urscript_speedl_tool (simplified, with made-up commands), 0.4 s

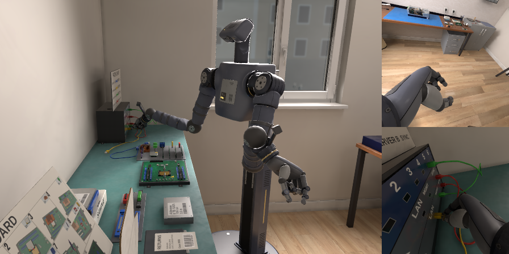R -402 518 1976, -76 65 1, 11 11 99, 0, tips 13 49 124, 15 59 127, 7 44 67, -10 40 58, -21 40 53. L 309 406 768, -2 70 -72, -97 -19 -16, 17, tips 15 -24 124, 15 -69 125, 6 -43 74, -9 -40 65, -22 -39 59. Base. Camera 577, 0 25 97, 100 -1 0

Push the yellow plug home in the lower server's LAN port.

right: speedl(in_tool([-0.016, 0.019, -0.018, 0.00, 0.00, 0.00]), a=5)
right: rq_move(251)
right: set_thumb([-0.011, -0.131, 0.043])
right: set_index([-0.025, 0.134, 0.055])
right: set_middle([0.000, -0.005, 0.015])
right: set_ring([0.000, -0.003, 0.011])
right: set_little([-0.001, -0.003, 0.016])
left: speedl(in_tool([-0.002, 0.003, 0.002, 0.00, 0.00, 0.00]), a=5)
left: rq_move(210)
left: set_thumb([0.000, 0.000, 0.000])
left: set_index([0.000, 0.000, 0.000])
left: set_middle([0.000, 0.000, 0.000])
left: set_ring([0.000, 0.000, 0.000])
left: set_little([0.000, 0.000, 0.000])
set_base([0.001, 0.000, 0.006])
